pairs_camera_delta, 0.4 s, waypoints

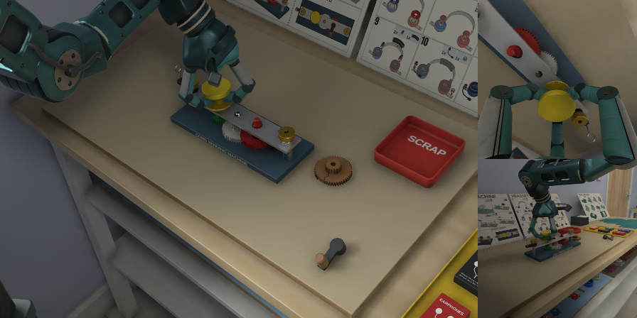R -37 -103 1230, 10 68 72, -92 -21 32, 18, tips 0 -19 135, 14 8 137, -14 8 137. Base. Camera 894, -9 -68 -72

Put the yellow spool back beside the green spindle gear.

position x=+1 y=+1 z=-1 rotation rx=+0.2 ry=-0.2 rz=-0.4 grip=+4 thumb thumb_x=+0 thumb_y=-3 thumb_z=+1 index index_x=+1 index_y=+1 index_z=+0 middle middle_x=-1 middle_y=+1 middle_z=+0 | base forward=+0 left=+0 turn_left=-0.1
